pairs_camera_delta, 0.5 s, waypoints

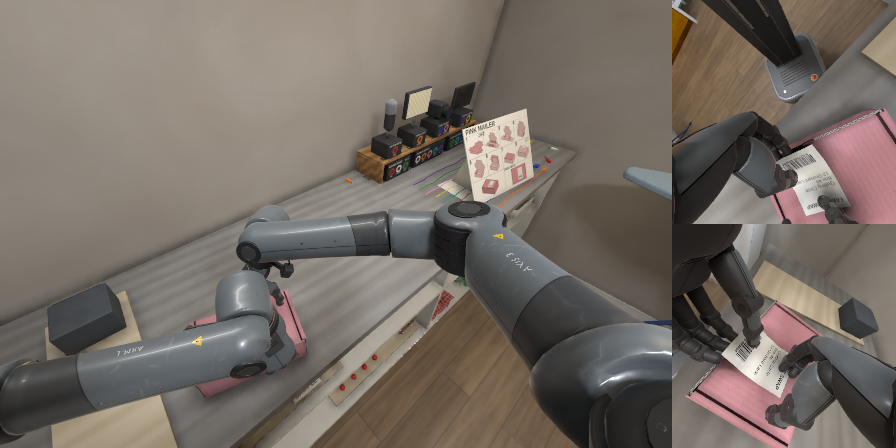R -165 197 663, 27 69 67, -88 46 -12, 51, tips 17 13 123, 27 80 124, 6 82 124, -16 81 121. L -142 244 584, -25 18 95, -52 -86 3, 21, tips 17 -28 124, 25 -65 124, 6 -66 124, -14 -66 121. Base. Camera 1475, 0 -76 -65

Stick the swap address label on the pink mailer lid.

R: position x=+5 y=+6 z=+7 rotation rx=-0.1 ry=+1.1 rz=-1.1 grip=+2 thumb thumb_x=+0 thumb_y=+0 thumb_z=+0 index index_x=+0 index_y=-1 index_z=+1 middle middle_x=+0 middle_y=+4 middle_z=+2 ring ring_x=+0 ring_y=+0 ring_z=+0 | L: position x=-3 y=-2 z=+8 rotation rx=-3.6 ry=+1.2 rz=+3.0 grip=-1 thumb thumb_x=+0 thumb_y=+0 thumb_z=+0 index index_x=+0 index_y=+0 index_z=+0 middle middle_x=+0 middle_y=+0 middle_z=+0 ring ring_x=+0 ring_y=+0 ring_z=+0 | base forward=+0 left=+0 turn_left=+0.0
